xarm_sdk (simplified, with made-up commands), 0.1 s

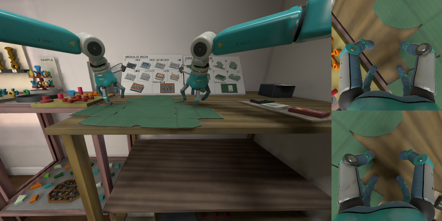R 668 -130 29, 49 -4 -87, -6 -100 1, 67, tips 0 -40 123, 40 0 123, 0 40 123, -39 0 123. L 689 245 35, 51 -1 -86, -1 -100 0, 67, tips 0 40 123, 40 0 123, 0 -40 123, -40 0 123. Base. Head 0 17. Camera 171 0 125, 96 0 -30, 0 -100 0
right.set_servo_cartesian([668.4, -129.5, 29.3, 179.4, -29.3, -3.0])
right.set_gripper_position(449)
right.move_thumb(0.0, -40.2, 123.3)
right.move_index(40.2, 0.0, 123.3)
right.move_middle(0.0, 39.8, 123.0)
right.move_ring(-38.8, 0.0, 122.6)
left.set_servo_cartesian([688.8, 245.0, 35.0, 179.9, -30.5, -0.8])
left.set_gripper_position(454)
left.move_thumb(0.0, 40.4, 122.8)
left.move_index(40.4, 0.0, 123.0)
left.move_middle(0.0, -40.4, 123.0)
left.move_ring(-40.4, 0.0, 123.0)
base.move(0.0, 0.0, 0.0)
head.move(-0.1, 17.2)

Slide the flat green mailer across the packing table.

right.set_servo_cartesian([668.6, -129.5, 22.9, 179.4, -29.3, -3.0])
right.set_gripper_position(456)
right.move_thumb(0.0, -40.6, 123.6)
right.move_index(41.1, 0.0, 123.2)
right.move_middle(0.0, 40.6, 123.0)
right.move_ring(-40.6, 0.0, 123.0)
left.set_servo_cartesian([689.1, 244.3, 29.1, 180.0, -30.5, -0.8])
left.set_gripper_position(457)
left.move_thumb(0.0, 40.8, 123.3)
left.move_index(41.0, 0.0, 123.3)
left.move_middle(0.0, -40.9, 123.3)
left.move_ring(-40.9, 0.0, 123.3)
